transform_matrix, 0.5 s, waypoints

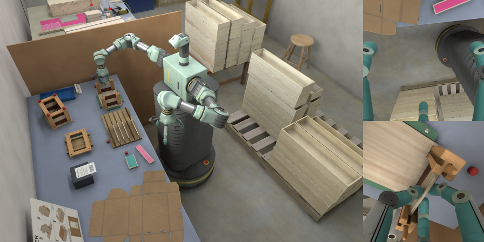R 411 -548 98, 3 -1 -100, -19 -98 0, 11, tips 0 -9 146, 13 8 147, -14 8 146. L 382 353 320, 0 0 -100, 24 -97 0, 142, tips 0 82 147, 71 -41 147, -71 -41 147. Base. Camera 911 1228 1444, -40 -57 -72, -82 58 0
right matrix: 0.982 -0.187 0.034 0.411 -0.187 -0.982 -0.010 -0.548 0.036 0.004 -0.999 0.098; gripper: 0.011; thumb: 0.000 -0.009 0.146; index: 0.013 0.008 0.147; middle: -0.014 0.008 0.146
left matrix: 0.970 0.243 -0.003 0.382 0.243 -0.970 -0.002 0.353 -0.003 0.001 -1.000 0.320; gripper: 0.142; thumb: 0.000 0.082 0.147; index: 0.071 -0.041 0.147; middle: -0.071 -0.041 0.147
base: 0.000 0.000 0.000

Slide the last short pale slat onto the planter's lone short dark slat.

right matrix: 0.982 -0.187 0.040 0.411 -0.188 -0.982 0.007 -0.548 0.038 -0.015 -0.999 0.077; gripper: 0.000; thumb: 0.000 0.001 0.141; index: 0.010 0.001 0.145; middle: -0.012 0.002 0.144
left matrix: 0.970 0.243 -0.003 0.382 0.243 -0.970 -0.003 0.353 -0.004 0.002 -1.000 0.319
